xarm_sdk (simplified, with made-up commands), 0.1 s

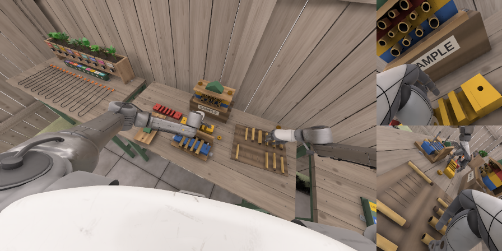R 567 -426 55, 16 1 -99, 18 98 4, 11, tips 15 31 134, 16 70 136, 7 47 80, -11 44 72. L 633 27 40, 4 0 -100, -99 11 -4, 45, tips 12 -9 134, 16 -93 136, 7 -47 80, -11 -43 71. Base. Camera 126 11 769, 54 11 -83, 19 -98 0
right.set_servo_cartesian([567.5, -426.3, 54.6, 177.6, 8.9, 169.0])
right.set_gripper_position(90)
right.move_thumb(15.3, 31.1, 134.4)
right.move_index(16.3, 69.9, 135.8)
right.move_middle(6.9, 46.7, 80.0)
right.move_ring(-10.7, 43.5, 71.7)
left.set_servo_cartesian([632.7, 26.8, 40.1, -177.7, 0.2, -96.2])
left.set_gripper_position(367)
left.move_thumb(11.8, -9.0, 134.0)
left.move_index(16.3, -92.9, 135.6)
left.move_middle(6.8, -47.2, 80.1)
left.move_ring(-10.8, -43.3, 71.0)
base.move(0.0, 0.0, 0.0)

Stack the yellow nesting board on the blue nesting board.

right.set_gripper_position(89)
right.move_thumb(15.7, 31.1, 134.4)
right.move_index(16.1, 70.0, 135.8)
right.move_middle(6.9, 46.7, 80.1)
right.move_ring(-10.7, 43.5, 71.8)
left.set_servo_cartesian([632.6, 26.5, 25.1, -177.7, -0.2, -96.2])
left.set_gripper_position(366)
left.move_thumb(12.0, -9.3, 134.0)
left.move_index(16.3, -92.6, 135.6)
left.move_middle(6.8, -47.2, 80.2)
left.move_ring(-10.8, -43.3, 71.1)
base.move(0.0, -0.1, 0.0)
